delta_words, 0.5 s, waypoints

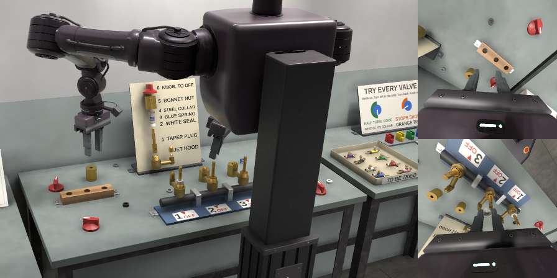R 63 727 1578, -19 98 7, -35 0 -94, 18. L -306 742 1587, 0 100 0, -51 0 -86, 37. Base. Camera 896, 2 40 92, 100 -6 0

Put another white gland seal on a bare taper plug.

R left 1 down 3 near 11 ccw 1 close 3 L right 1 away 1 tipaway 0 B500500500
